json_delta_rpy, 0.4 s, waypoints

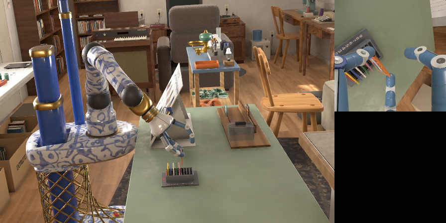R 375 -557 121, 65 -17 -74, 30 -84 46, 55, tips 0 -37 147, 29 17 146, -31 19 147. Base. Camera 212 -1922 721, 8 94 -32, 99 -10 -6

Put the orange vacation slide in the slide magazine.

{"arm": {"position": {"x": 0.2, "y": 0.6, "z": -23.8}, "rotation": {"roll": -0.1, "pitch": 0.5, "yaw": -0.4}, "grip": 0.37, "thumb": {"thumb_x": 0.0, "thumb_y": 1.5, "thumb_z": -0.2}, "index": {"index_x": 0.0, "index_y": 0.1, "index_z": -0.1}, "middle": {"middle_x": 1.0, "middle_y": -2.0, "middle_z": -0.9}}, "base": {"forward": -0.1, "left": 0.1, "turn_left": 0.0}}
